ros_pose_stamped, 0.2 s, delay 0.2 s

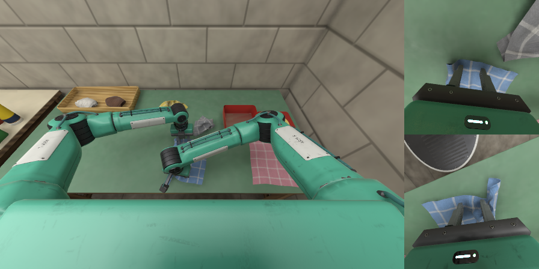R 347 107 15, 7 -1 -100, 17 98 1, 41. L 541 104 16, -8 0 -100, 3 -100 0, 41. Base. Head 0 54. Camera 128 1 661, 58 0 -81, 0 -100 0
right_pose: {position: {x: 0.3474, y: 0.1069, z: 0.0147}, orientation: {x: 0.088, y: 0.995, z: 0.000, w: 0.038}}
right_gripper: {position: 0.0408}
left_pose: {position: {x: 0.5408, y: 0.1045, z: 0.0162}, orientation: {x: 0.999, y: 0.017, z: -0.038, w: 0.000}}
left_gripper: {position: 0.0412}
base: {forward: 0.0000, left: 0.0000, turn_left: 0.000}
head: {pan: 0.002, tilt: 0.948}

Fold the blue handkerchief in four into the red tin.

right_pose: {position: {x: 0.3480, y: 0.1067, z: 0.0103}, orientation: {x: 0.087, y: 0.995, z: -0.005, w: 0.038}}
left_pose: {position: {x: 0.5402, y: 0.1047, z: 0.0101}, orientation: {x: 0.999, y: 0.017, z: -0.038, w: 0.000}}
base: {forward: -0.0001, left: -0.0001, turn_left: 0.000}
